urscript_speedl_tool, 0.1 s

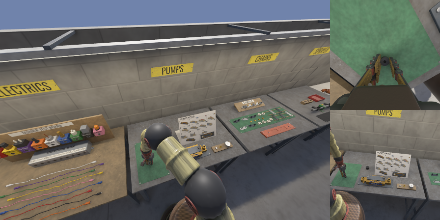R -136 1035 390, 0 100 0, 94 0 -34, 27. Base. Camera 1057, 0 69 72, 100 0 0

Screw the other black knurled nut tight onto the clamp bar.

speedl(in_tool([0.020, 0.031, -0.016, -0.02, -0.01, -0.31]), a=5)
rq_move(255)
set_base([0.000, 0.000, 0.00])
